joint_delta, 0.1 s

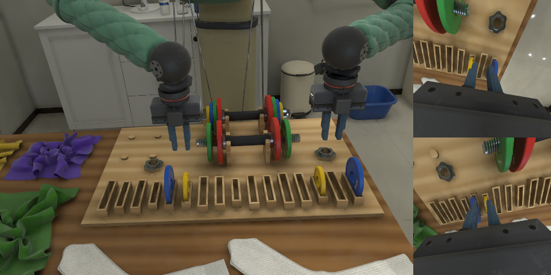R joints 76 9 -99 74 -100 75 -129, 827 139 141, 0 0 -100, -27 96 0, 20. L joints 27 54 -32 99 59 -94 42, 723 483 148, 0 -1 -100, -28 96 -1, 21. Torso joints 856. Camera 1484 443 613, -79 -29 -54, -30 95 -7

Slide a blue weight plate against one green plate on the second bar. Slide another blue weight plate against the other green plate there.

R496490504442507489452503 L516496498441496514452500
